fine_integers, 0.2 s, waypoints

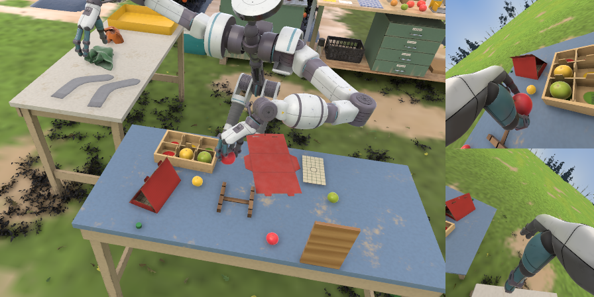R 643 -559 419, 0 0 -100, 100 0 0, 119, tips 21 -14 152, 30 130 154, 6 130 155. L 747 133 137, 10 -7 -99, -80 59 -13, 39, tips 22 -16 153, 22 -95 154, 9 -56 78. Base. Camera 1735 455 1074, -71 -25 -65, -38 92 6
64309,-55877,41910,-22201,-22207,54,11900,2127,-1355,15192,2995,12958,15361,573,13026,15452,74692,13322,13715,-13901,27471,-1734,3872,2157,-1647,15337,2176,-9501,15448,877,-5617,7834,0,0,0

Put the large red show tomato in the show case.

64287,-55889,41903,-22197,-22206,25,11900,2124,-1353,15192,2996,12954,15362,572,13023,15453,74462,8021,14117,-13892,27413,-1826,2358,2154,-2491,15218,2277,-8635,15344,879,-5627,7837,-1,0,-1
